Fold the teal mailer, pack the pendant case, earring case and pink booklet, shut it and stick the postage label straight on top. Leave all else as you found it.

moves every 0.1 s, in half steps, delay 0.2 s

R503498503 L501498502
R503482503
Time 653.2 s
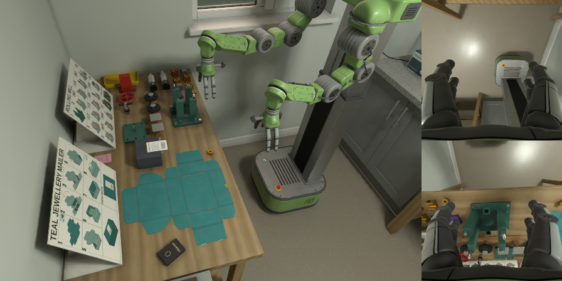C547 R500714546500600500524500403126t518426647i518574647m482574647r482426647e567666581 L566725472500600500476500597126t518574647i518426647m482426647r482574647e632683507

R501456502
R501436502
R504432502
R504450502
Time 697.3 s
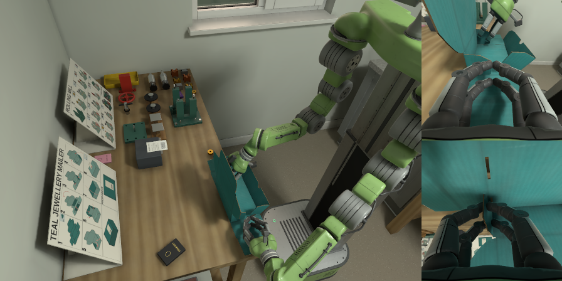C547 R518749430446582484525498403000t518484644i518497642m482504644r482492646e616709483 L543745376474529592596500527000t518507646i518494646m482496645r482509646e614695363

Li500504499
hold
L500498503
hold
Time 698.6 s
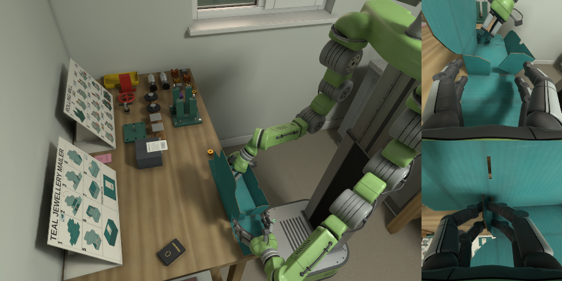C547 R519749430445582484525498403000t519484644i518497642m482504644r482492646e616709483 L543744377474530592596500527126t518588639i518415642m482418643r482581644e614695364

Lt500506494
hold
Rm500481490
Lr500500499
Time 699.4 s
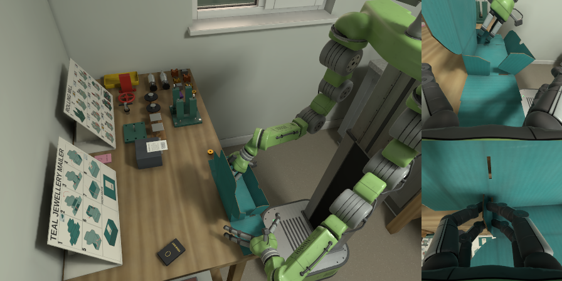C547 R519749430445582484525498403000t519484644i518497642m482505645r482492646e616709483 L543745378474530592596500528126t518600628i518399630m482399629r482598633e615695365

L507510543t501500500i500500499m500500499r500504495
L500512544m500499499r500505495
Ri500493497 L495510538t500495504i500500499m500502500r500505494
L495506522t500489509i500507504m500508505r500497499
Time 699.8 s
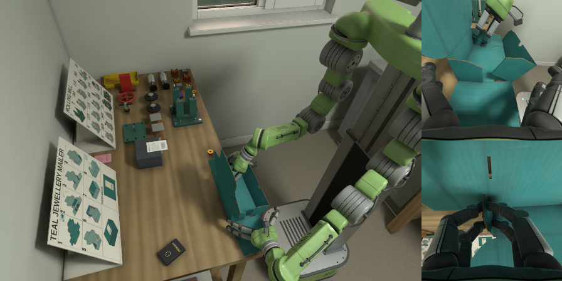C547 R519748430445582484525498403000t519484644i518497642m482505645r482492646e616709483 L544747386473529592596500528126t519598629i518402632m482402631r482594636e618698370

L496500508t500488510i500512508m500513509r500492503
Rt500505498 L496498501t500488509i500513508m500512508
L496498498t500488508i500511507m500510507r500491506
Ri500493496 L496500498t500488507i500501500m500511507r500487508
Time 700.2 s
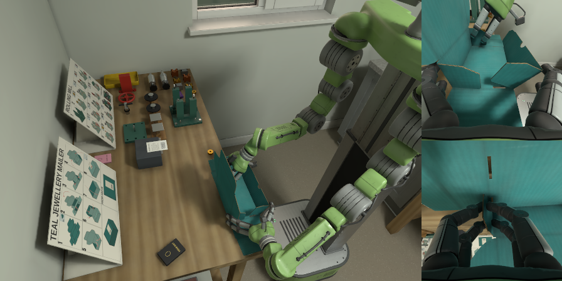C547 R519749430445582484525498403000t519483644i518497642m482505645r482492646e616709483 L543748390473529592596500528126t519588638i518410636m482410637r482591636e619699372

L497500500t500490505m500513507r500487508
L497500503t500503498m500501500r500488506
L497498503t500505497i500499500m500503501r500501500
Rr500526485 L497498500t500492502i500518508m500521506r500484505
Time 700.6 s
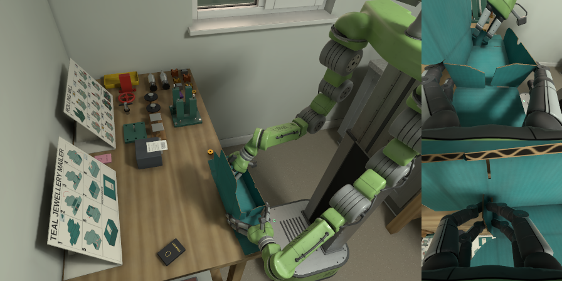C547 R519749430445582484525498403000t519483644i518497642m482505645r482492646e616709483 L542748389473529592596500529126t519576645i518413638m482422644r482577645e618699371

L496498498t500474507i500539512m500543509r500463506
L497498500t500465507i500551510m500554505r500448504
L498500501t500474504i500541505m500550503r500453503
L496500501i500537504r500453503
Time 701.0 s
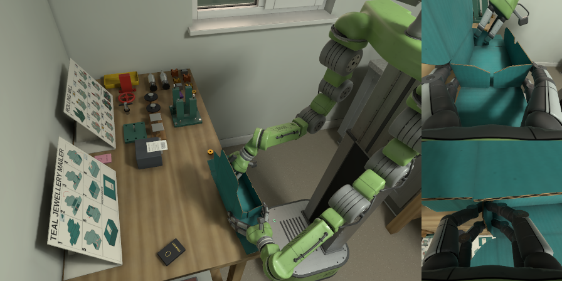C547 R519749430445582484525498403000t519483644i518497642m482504645r482492646e616709483 L541748389473529592596500529120t519568647i518432646m482431647r482569647e616698371

L496500501i500535504
R501500502t500506498i500492495m500480489r500527483 L496500501t500480503i500527504m500540504r500461504
Rt500509497i500489494m500477487r500530481 L496500501t500486503i500517504m500530505r500471505
Rt500511495i500486491m500475484r500533478 Lt500492502i500508502m500521504r500480504
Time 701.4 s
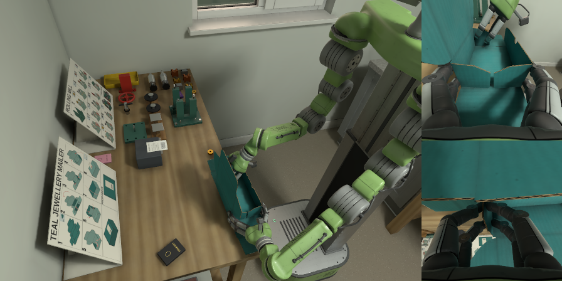C547 R519749430445582484525497403000t519484644i518497642m482504645r482492646e616709483 L540748389473529592596500528120t519569647i518432646m482432648r482569647e615698370

Rt500511495i500484490m500474483r500534477 Lt500497501i500501500m500513504r500488503
Lt500501500i500495498m500508502r500493502
Lt500502499i500492497m500504501r500496501
Rt500508497i500489494m500481490r500525486 Lt500503499i500490496m500501500r500499500
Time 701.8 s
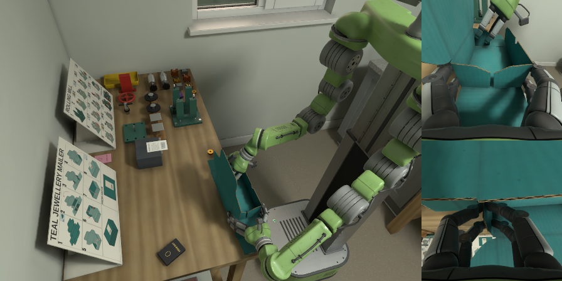C547 R518749430445582484525497403000t518484644i518497642m482504644r482492646e616709483 L540748389474529592596500528124t519570647i518431646m482431648r482570647e615698370

Rt500502499i500497498m500494497r500508496 L500498503500498500500i500494498m500499500r500499500
Rt500499500i500501500m500501500r500499500 Lt500502500m500499500
Rt500499500i500501500m500501500r500499500 Lt500490503i500511506m500513502r500487503
Rt500498500i500502500m500502500r500499500 Lt500485504i500518508m500520503r500481504
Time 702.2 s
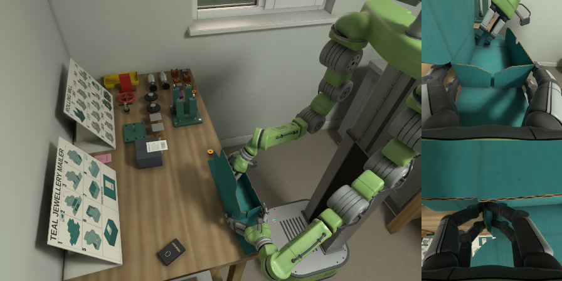C547 R519749430445582484525497403000t518483644i518498642m482505645r482491646e616709483 L539748389473529592596500528126t519574645i518422643m482429647r482573646e615698370

Rt500498500i500502500m500502500r500499500 Lt500477504i500531509m500533503r500467505
Rt500493501i500510502m500509501r500492500 Lt500477504i500530506m500538503r500463504
Rt500492501i500518503m500514501r500487499 Lt500481503i500522504m500532503r500470504
Rt500494502i500519504m500513502r500489500 Lt500485503i500517504m500527503r500475504
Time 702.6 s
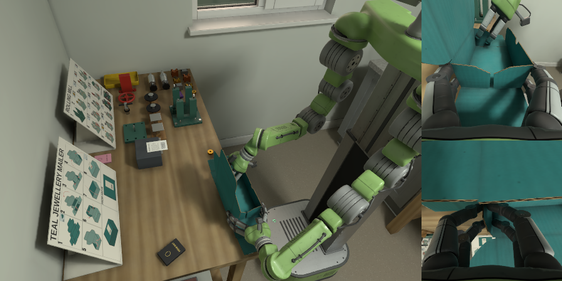C547 R519749430445582484525497403003t518481644i518500642m482507645r482489646e616709483 L539748389473529592596500528122t519569647i518431648m482431647r482569647e615698370

Ri500514503m500509501 Lt500488502i500513503m500523503r500479504
R505492503t500501501i500508502r500498501 Lt500491502i500509503m500520503r500484504
R520468509t500503500 Lt500494502i500505502m500516503r500488503
R537442516t500504500i500502500m500501500 Lt500496501i500502501m500513503r500491502
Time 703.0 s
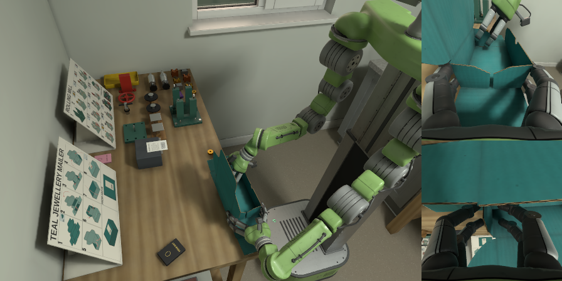C547 R519749430445582484525497403029t518474646i518519646m482521646r482477646e616709483 L539748389473529592596500529122t519568647i518430647m482430646r482569647e615698370

R545430520i500502500 Lt500497501i500501501m500511503r500493502
R539438522496500495500i500497500m500497500r500504500 Lt500498500i500499500m500509502r500494501
R511470529483494480500t500504500i500495500m500495500r500505500 Li500499500m500508502r500495502
R484498537469486463500r500505500 L500500500
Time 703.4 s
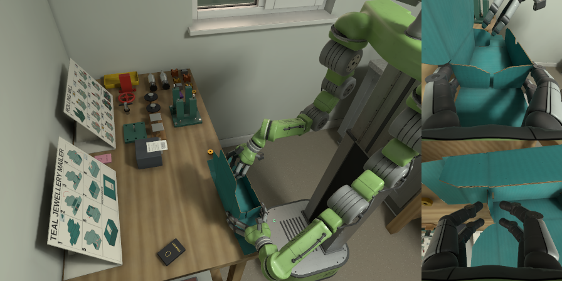C547 R526737433445582483525497403028t518478646i518522646m482522646r482477647e621707486 L539748389473529592596500529125t519569647i518428647m482430646r482570646e615698370

R469512541461482457500t500504500i500495500m500495500r500506500 Lt500498501r500495502
R468512542460482455500t500504500i500495500m500495500r500505500
R468512542460482455500t500504501i500495500m500495500r500506500 Li500502500m500510502r500493501
R469514541460482455500t500504501i500495500m500495500r500506500 Lt500496501i500504501m500513503r500492502
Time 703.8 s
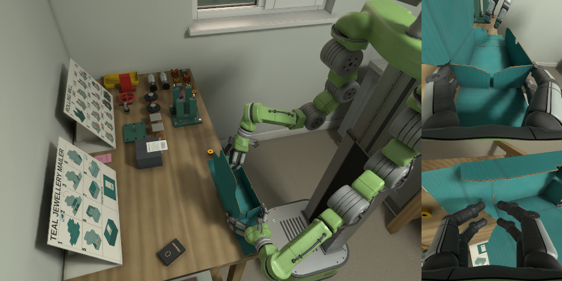C547 R524737440470587460530469410018t518482646i518516647m482516647r482484647e616705485 L539748389473529592596500529126t519570646i518427647m482430646r482571646e615698370

R471520537460484458500t500504500i500495500m500495500r500506500 Lt500495502i500505502r500490503
R473532530461484459500t500506500i500495500m500495500r500506500 Li500503501
R476550515465486461500t500506500i500495500m500495500r500506500 Lt500496501i500501500m500511503r500492502
R481560502473488468500t500505500i500495500m500495500r500505500 Lm500512503
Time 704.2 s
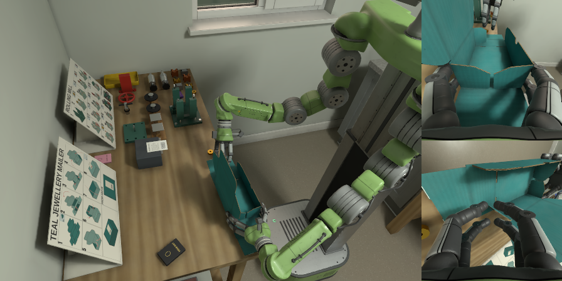C547 R518741447503576435525436427007t518487647i518510647m482511647r482490647e596700487 L539748389473529592596500529125t519570647i518429647m482430646r482570646e615698370

R493540498485494482500t500506500i500496500m500495500 Lt499495501i500503501m500514503r500491502
R502514499t500505498i500493497m500492497r500508496 Li500502501m500513503
Rt500515492i500479488m500478488r500522487 Lt500497501i500501501m500511503r500493502
Rt500516492i500477488m500477488r500523487 Li500499500m500509503r500494502
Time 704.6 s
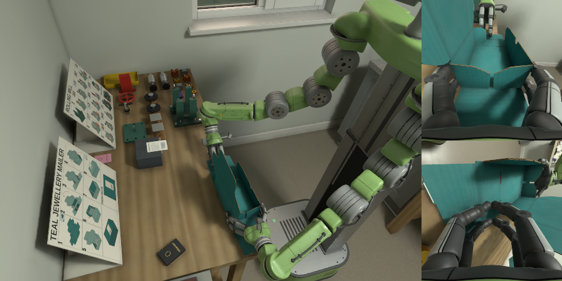C547 R514750448521561424516421441000t518494647i518507647m482507647r482494648e577695491 L539748389473529592596500529125t518570647i518429647m482430646r482570646e615698370

Rt500509496i500486494m500486494r500514494 Lt500498501r500495502
Rt500502499i500495498m500495498r500505498 Lm500509502
R502498499 Li500502501m500510503r500493502
R502498499i500495498m500495497r500505497 Lt500495501i500504501m500513503r500491502
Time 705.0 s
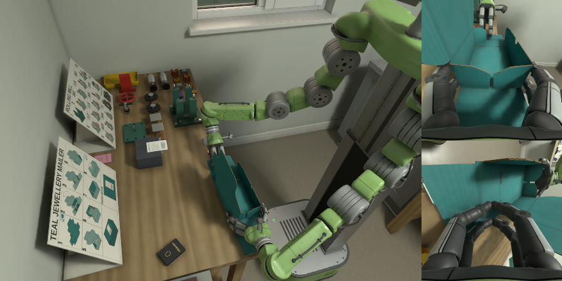C547 R515750448521562424516421441000t518494646i518505647m482506647r482495647e577695491 L539748389473529592596500529126t519570647i518427647m482430646r482570646e615698370

Ri500496498m500495497 Li500506502m500515503r500489502
Rt500503498 Lt500494501i500506502r500489503
Li500504502r500490503
Rm500495498r500505498 Lt500496501i500501501m500512503r500492502
R505498488 Lt500497501i500500501m500510502r500493502
R509496470500498500500 Lt500498501i500501500m500509502r500494502
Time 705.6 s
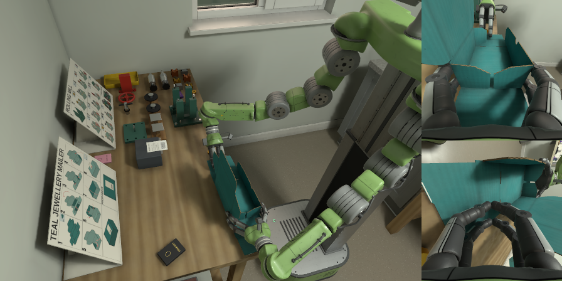C547 R515750448521562424516421441000t518493646i518506646m482507646r482494646e578695491 L539748389473529592596500529125t519570646i518429647m482431646r482570646e615698370

R527496454500500500500m500496498 Li500501500
R552498449500504500500 Lm500508502r500495502
R562500441499508498500t500503499r500504498 Lm500509502r500494502
R547496428497510500500 Lt500496501
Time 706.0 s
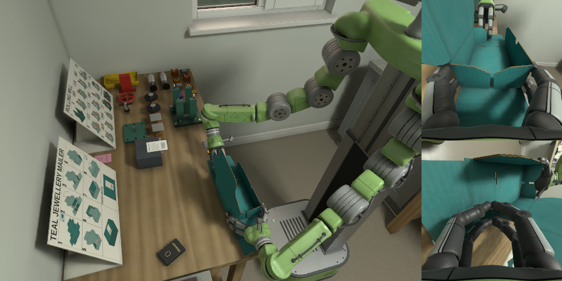C547 R518750441521562424516422440000t518493646i518506646m482507646r482494646e584698487 L539748389473529592596500529126t519571646i518428647m482431646r482571646e615698370

R516498419498510501500 Li500501500m500510502r500492502
R485500419498510501500 Li500502501m500511503
R476500442t500502498 Lr500493502
R487498475i500497498 Li500501501m500510503r500494502
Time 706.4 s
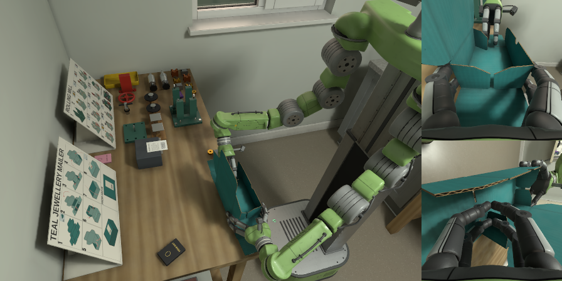C547 R526749428516562423513421439000t518493646i518506646m482506646r482494646e592701484 L539748389473529592596500529126t519570646i518428647m482430646r482571646e615698370

R507498521500500500500 Li500501500m500509503
R525498562500496500500
R523498587500494500500m500497498r500504498 Li500503501m500511503r500492502
R505496597500492500500
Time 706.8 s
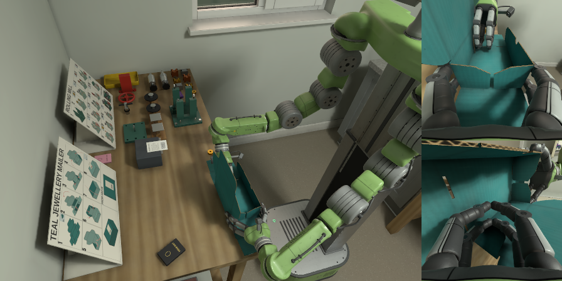C547 R523750421514562423511421439000t518492646i518505646m482507646r482494646e590700482 L539748389472529592596500529126t519570646i518427647m482430646r482571646e615698370

R486496600499490498500 Li500502501r500493502
R478494599499490498500
R496496592500490500500
R527500576501490502500
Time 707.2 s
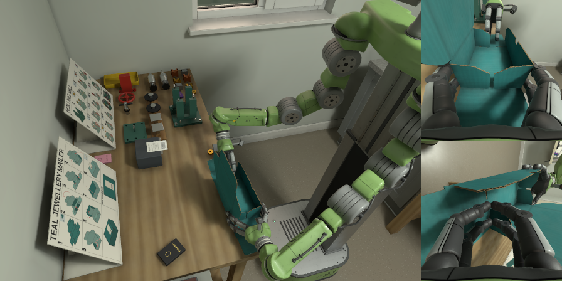C547 R524749443519561423514421441000t518493646i518506646m482507646r482494646e587698490 L539748389473529592596500529126t519570646i518428647m482430646r482570646e615698370

R551502552501492502500
R561504527502494499500
R552502491
R535500455e531516484
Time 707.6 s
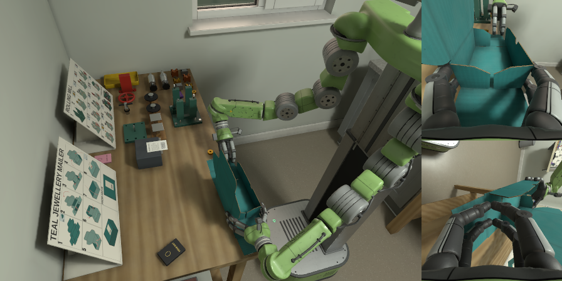C547 R528749456522561424518421441000t518493646i518506646m482507646r482494646e590698492 L539748389473529592596500529126t519570646i518428647m482430646r482570646e615698370

R501500442
R459500451
R439498449498498501500r500503498
R448498437
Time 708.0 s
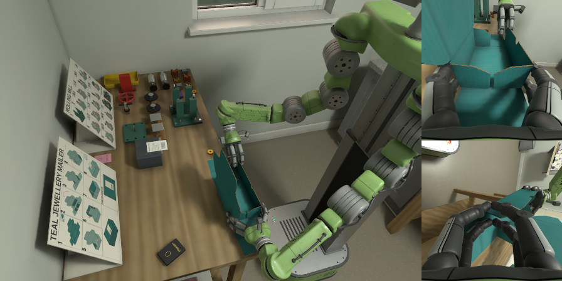C547 R535750450523562425518421441000t518493646i518506646m482507646r482494646e596701490 L539748389473529592596500529126t519570646i518428647m482430646r482570646e615699370

R477498425i500497499
R507496421
R541498430
R565498446
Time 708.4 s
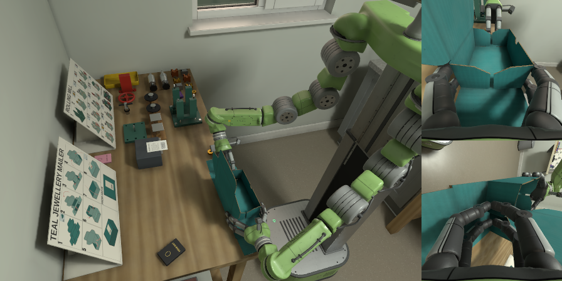C547 R525750435525561425519421442000t518492646i518505645m482507645r482494646e587699485 L539748389472529592596500529126t519570646i518428647m482430646r482570646e616699370

R558498470
R529498489
hold
R498500501499500498500
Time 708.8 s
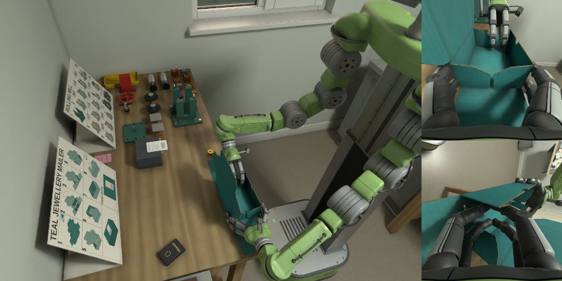C547 R535749425524562425519422441000t518492646i518505646m482507645r482494646e596702483 L539748389473529592596500529126t519570646i518428647m482430646r482570646e615699370

hold
hold
Rm500497499
R503490503
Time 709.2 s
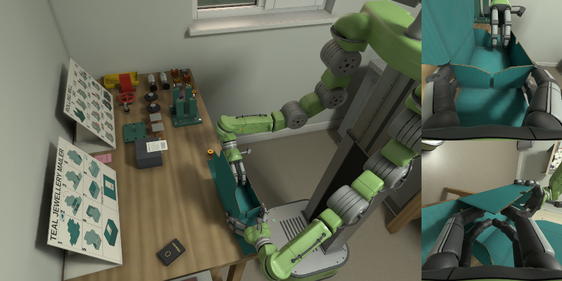C547 R535749425524561425519421442000t518492646i518505646m482507645r482494646e596702483 L539748389473529592596500529126t519570646i518428647m482430646r482570646e615699370

R498464507r500503499
R493442511
R492432512
R496438527497502500500t500502499i500498499m500498499r500502499
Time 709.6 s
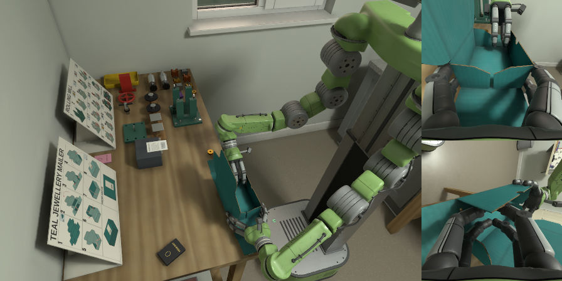C547 R535745426524561425519421442000t518492646i518505646m482507646r482494646e596700484 L539748389473529592596500529126t519570646i518428647m482430646r482570646e615699370

R499452568490512498500t500494500i500506500m500506500r500494500 L500498500500504500500
R500474607485520497500t500485501i500517501m500516501r500483501 L498498501500508500500t500498501i500501500m500506502r500496501
R496498623483522498500t500481501i500521501m500520501r500479501 L498498501t500499500i500501500m500501500r500499500
R494520622482522500500t500487501r500484501 Lt500501500i500499500m500499500r500501500
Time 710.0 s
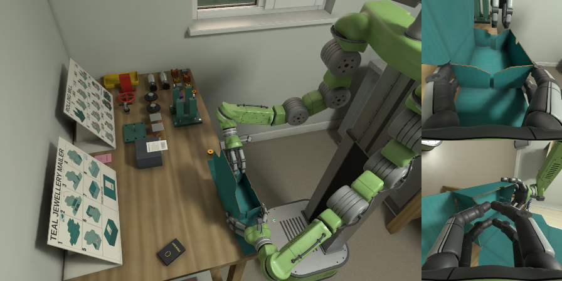C547 R533734432521560422516420443000t518491645i518506646m482508645r482493646e598698486 L539748389474529592596500528126t519570646i518428647m482430646r482570646e615698370

R502546615482522497500i500508500m500508500r500492500 Lt500502500i500498499m500499500r500502500
R512564609482522497500t500499500m500502500r500498500 Lt500503500i500497499m500498500r500502500
R519572604483522498500t500501500 Lt500502500i500498498m500498500r500502500
R519582588483524498500i500499500m500499500r500501500 Lt500502500i500498499m500497500r500502500
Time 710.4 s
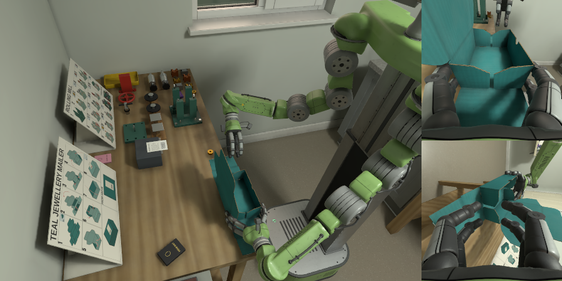C547 R532739460506547412505412453036t518474647i518526647m482527646r482473647e602700494 L539748389476529593597500525126t519573646i518426646m482428646r482573646e613697369

R507598559483524498500 Li500498499
R497594531486520499500m500499500r500501500 Lt500495501i500501500m500507502r500494502
R497556513494512499500r500501500 Lt500484505i500518506m500523506r500477506
Rm500499500 Lt500472506i500538508m500541505r500459506
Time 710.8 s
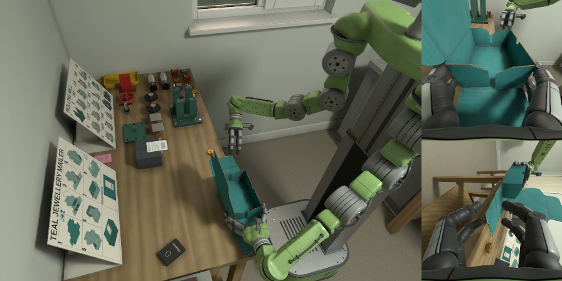C547 R534757475492535407497406465035t518475647i518525647m482526646r482474647e601706500 L539748389476529593597500525126t519576646i518422644m482425645r482576645e613697369

Rt500501500m500499500r500501500 Lt500468504i500546506m500550502r500451503
Rr500501500 L504498499t500476504i500532505m500542504r500460504
Lt500481503i500526505m500536504r500467504
Lt500484503i500522504m500532504r500472504
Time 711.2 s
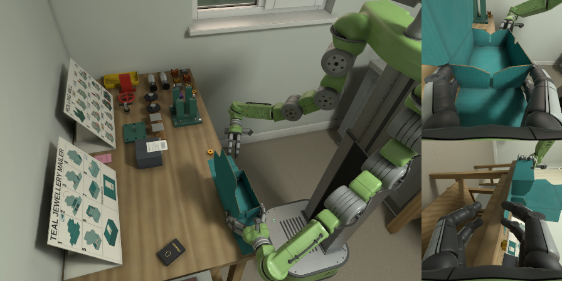C547 R534761476489534406496406467034t518475647i518525647m482525646r482475647e601706500 L539748389476529593597500525121t519567648i518431647m482430647r482568648e613697369

Lt500487503i500517504m500528505r500476504
Lt500489503i500513504m500524505r500480504
R502486499503498500500t500505500i500496500m500496500r500504500 Lt500492502i500509503m500519504r500485504
R500454500508492501500i500495500r500505500 Lt500493502i500507502m500517504r500487503
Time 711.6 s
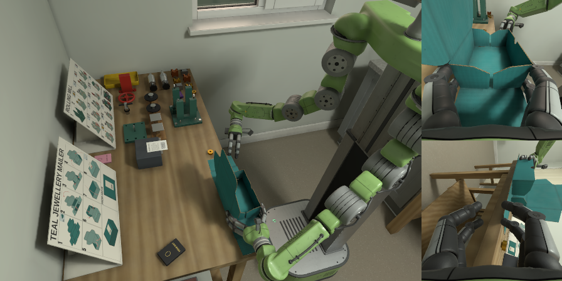C547 R534761476489534407496406466033t518476647i518525647m482525646r482475647e601706500 L539748389476529593597500525122t519568648i518430647m482430647r482568648e613697369

R499428498511486501500t500505500i500495500m500496500r500505500 Lt500494502r500488503
R498416494514484501500t500505500i500495500m500496500r500505500 Li500507502m500516504
R492426478514482501500t500505500i500495500m500496500r500505500
R479454453513482500500t500505500i500495500m500496500r500505500 Lm500517504r500487503
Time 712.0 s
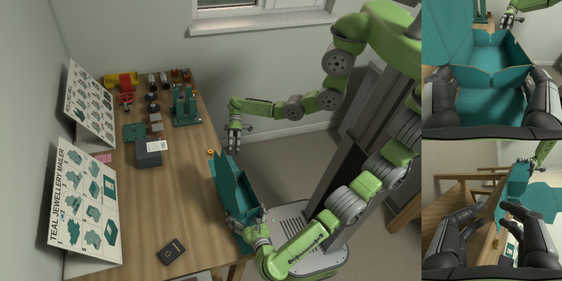C547 R533751476494540409499408460023t518481647i518520647m482521646r482480647e602702498 L539748389476529593597500525124t519569648i518430647m482430647r482569647e613697369

R468478433513484500500t500505500i500495500m500496500r500505500 Lt500493502i500508503m500519504r500486503
R464490426514484501500t500505500i500495500m500496500r500505500
R466494424514484501500t500505500i500495500m500496500r500505500
R470500423514486501500t500505500i500495500m500496500r500505500
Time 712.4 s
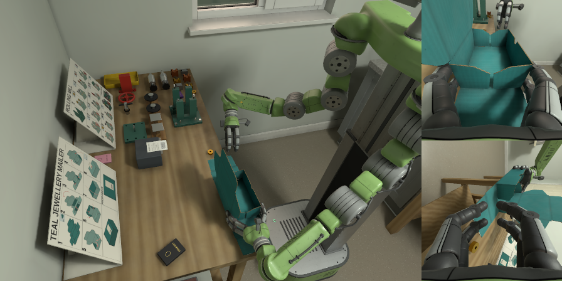C547 R530743468504549413503413452013t518487647i518515647m482517646r482485647e599700496 L539748389476529593597500525124t519569648i518429647m482430647r482569647e613697369

R479510424514486501500t500505500i500495500m500496500r500505500 Lt500492502i500510503m500520504r500485504
R487522425514486501500t500505500i500495500m500496500r500505500
R495528429511488501500i500495500m500495500r500505500
R505526444i500495500m500495500r500504500 Lr500484504
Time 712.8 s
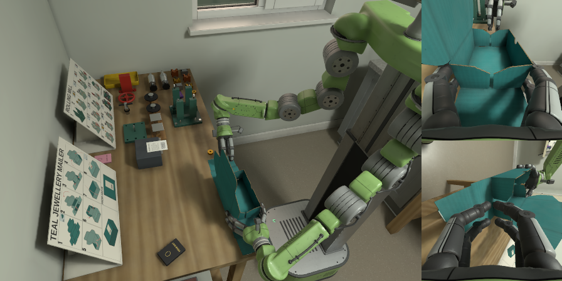C547 R523744450515558420511419443000t518494647i518509647m482512646r482491647e589699490 L539748389476529593597500525124t519569648i518430647m482430647r482569647e613697369

R514520454m500495500
R522510451500504503500i500497498m500499499r500502499
R522502442501506502500t500505498i500493497m500496498r500506498
R516500435500506500500r500506497
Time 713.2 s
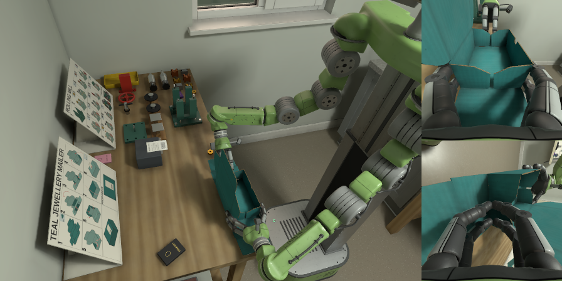C547 R524749439518561423513421440000t518494647i518507648m482508647r482494647e589700487 L539748389476529593597500525124t519569648i518430647m482430647r482570647e613697369

R499500433500508500500i500493497m500496498r500507497
R477500441498508501500i500493497
R469498456498506501500
R479498478t500513493i500481491m500484493r500517491 Li500508502r500485503
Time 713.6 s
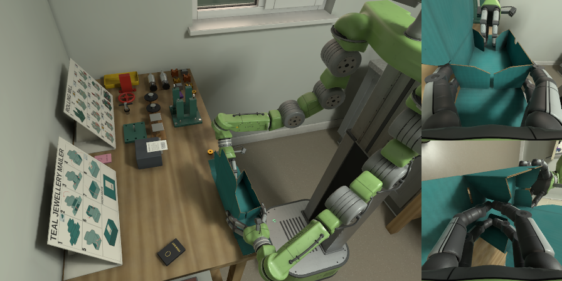C547 R526750426514562423511422439000t518495647i518507647m482507646r482495647e593702484 L539748389476529593597500525123t519569648i518430647m482430647r482570647e613697369

R493498495500502500500t500523486i500467479m500471482r500531479
Rt500530480i500459469m500462473r500540469
R504498502 Lt500495501i500510503m500520505r500488503
Li500509503m500519505r500489503
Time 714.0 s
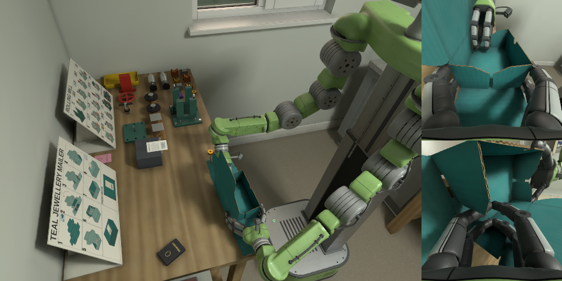C547 R521750420512562422509421439000t518496646i518506647m482506645r482496646e589701482 L538748388475529592597500526124t519568648i518429646m482429646r482568648e613698369

R503488503 Lt500496501i500508503m500518505r500490503
R503464510 Lr500491502
R504440515r500539470 Lt499496501i500507502
R508430516 Li500507503m500518504r500489503
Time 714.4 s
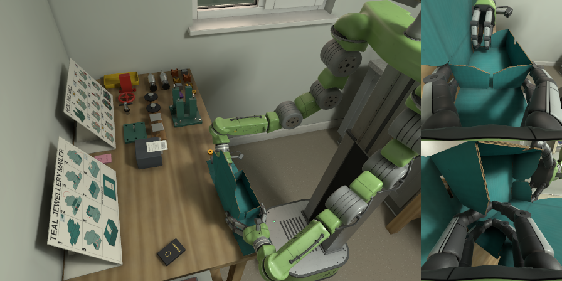C547 R522749420512562422509421439000t518497646i518506647m482505645r482496646e590700482 L538748388475529592597500526124t519569647i518429647m482430647r482569647e613698369

R522436526497502500500 Lt500497501i500504501m500511503r500493502
R546454553492506499500 Lt500499500i500501500m500501500r500498500
R561472580489508499500t501526483i500462472m500466476r500536473e571516529 Lt501500501i500499500m500499500r500500501
R545488598486510499500t501512491i500478485m500481488r500520486e557514528 Lt500501501i500498500m500498500r500501501
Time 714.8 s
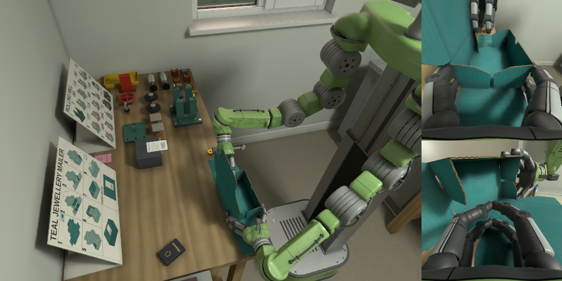C547 R524735425510561421508421440000t518497646i518506647m482505645r482496646e597699485 L539748389476529593597500525125t518570647i518430647m482430647r482571647e613698369

R520502608483510498500t500490499i500505497m500506499r500494498e527506527 Lt500501501i500497500m500498500r500501501
R499514615483510498500t500480500i500519500m500519501r500480500e500502526 Lt500501500i500498500m500498500r500502500
R495530613486508499500t500481501i500520501m500520502r500480501 Lt500501500i500499500
R501548605486510499500i500516502r500484502
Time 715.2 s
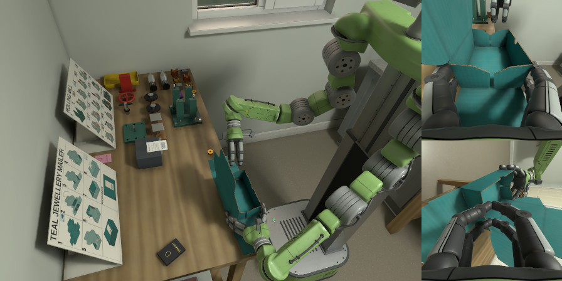C547 R532733442505554416504416447000t518494645i518505645m482506644r482495645e605701489 L539748389476529593597500525126t519573647i518426646m482427647r482573647e613697369

R513562601486510499500i500507501m500507501 Lm500505500r500496500
R519568598487510500500m500502501 Lt500490503i500515505m500514504r500486504
R515574584487512500500i500500501r500499500 Lt500477505i500534507m500532506r500468506
R503590554487512500500t500501500m500499500 Lt500467505i500550505m500548505r500452505
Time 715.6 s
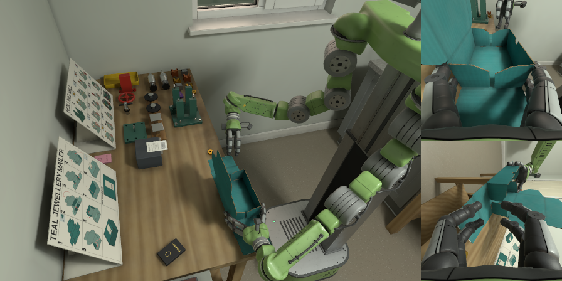C547 R531742464499544410500410456033t518475646i518524646m482525646r482476646e604703494 L539748389476529593597500525126t519575647i518424646m482427647r482574647e613697369

R495588525489510499500i500499500 Lt500471504i500542504r500455504
R496554508r500501500 Lt500474504i500539504m500544504r500458504
Lt500477504i500536505m500540505r500461505
Lt500478504i500534505m500537505r500463505
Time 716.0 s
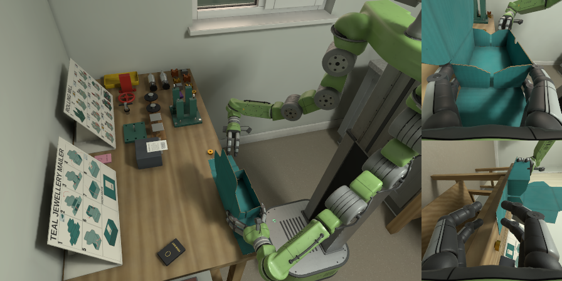C547 R532759476492534406497406466033t518476646i518525647m482525647r482475646e599706501 L539748389476529593597500525121t519568648i518431648m482431648r482569648e613697369

Lt500479504i500531505m500534505r500466505
Lt500481504i500529505m500533505r500468505
Lt500482504i500527505m500531505r500469505
Li500526505m500530505r500471505
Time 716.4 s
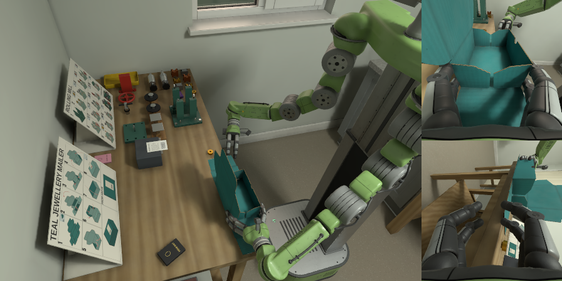C547 R532761476491534406496406466032t518476646i518524647m482525647r482476646e598706501 L539748389476529593597500525122t519569648i518431648m482431648r482569648e613697369

L503500500t500483504i500525505
Lm500529505
Li500524505r500472505
hold
